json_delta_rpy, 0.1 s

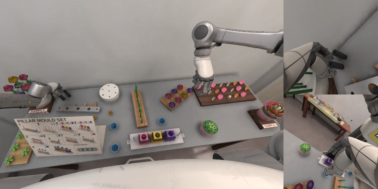R 452 -320 341, 0 0 -100, -100 -1 0, 58, tips 13 14 134, 26 88 136, 7 88 135, -11 44 71. L 682 561 69, 0 27 -96, -100 -1 0, 39, tips 14 -23 134, 25 -78 135, 7 -78 135, -11 -43 71. Base. Head -6 55. Camera 128 -7 785, 56 -6 -82, -11 -99 0

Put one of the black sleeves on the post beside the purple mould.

{"left": {"grip": 0.29, "thumb": {"thumb_x": 0.0, "thumb_y": -3.0, "thumb_z": 0.0}, "index": {"index_x": -0.7, "index_y": 3.3, "index_z": 0.0}, "middle": {"middle_x": 0.0, "middle_y": 3.0, "middle_z": 0.0}}}
